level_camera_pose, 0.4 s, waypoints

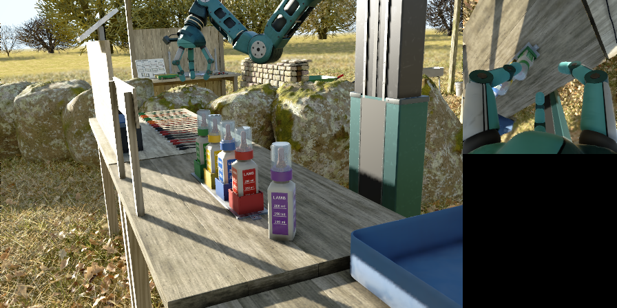R -132 121 1478, 0 100 0, 76 0 65, 70, tips 0 -43 152, 38 22 152, -37 21 152. Base. Camera 1250, -1 26 97, 100 5 0
R467530619500600500576500565070t500500500i500500500m500500500 B500500500

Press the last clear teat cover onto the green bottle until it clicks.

done
